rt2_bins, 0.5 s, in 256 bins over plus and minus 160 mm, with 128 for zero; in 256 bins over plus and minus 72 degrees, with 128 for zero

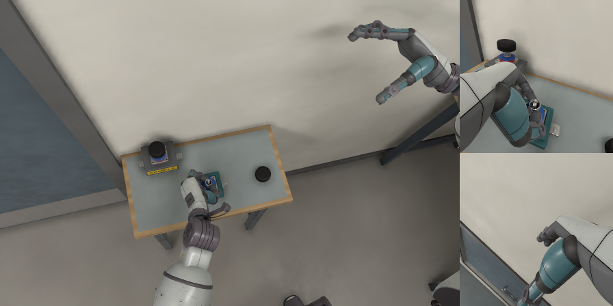R 569 -240 610, 16 99 -5, 96 -15 23, 119, tips 21 -14 152, 30 130 154, 6 130 155. L 638 97 42, 21 -60 -77, -95 -32 -1, 8, tips 25 -37 133, 27 -75 135, 9 -56 78. Camera 341 266 1284, 27 -21 -94, -48 -88 6

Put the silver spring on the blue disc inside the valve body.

0 128 128 128 128 128 128 0 128 128 128 128 128 128 128 128 128 128 128 129 128 128 128 229 128 134 129 128 121 130 128 128 128
